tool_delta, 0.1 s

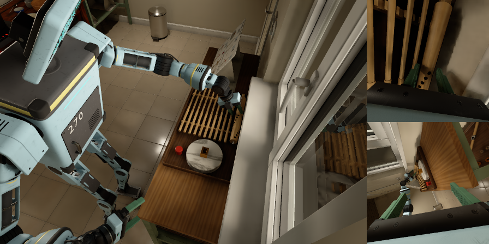R -171 858 267, 63 37 68, -25 93 -28, 110. L 282 932 811, 51 86 -9, 82 -51 -25, 41. Base. Camera 1815, -1 78 62, 100 1 0

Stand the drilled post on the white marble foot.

R500500500 L501501516500500500501 B500500500
